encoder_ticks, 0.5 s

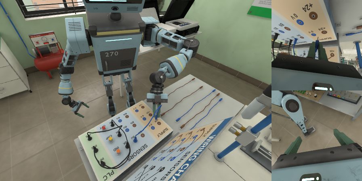R joints -6 31 -12 46 121 -52 34, 75 -374 482, 27 63 -73, 90 -44 -5, 110. L joints 110 33 -106 103 44 -54 68, 601 98 940, 64 -21 -74, 35 93 5, 12. Torso joints 454. Base. Camera 952 -153 1512, -69 24 -69, 31 95 3
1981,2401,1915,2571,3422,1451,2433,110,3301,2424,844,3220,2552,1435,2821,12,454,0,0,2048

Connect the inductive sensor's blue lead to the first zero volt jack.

1983,2399,1915,2566,3422,1449,2431,110,3264,2370,856,3138,2516,1476,2847,0,454,0,0,2048
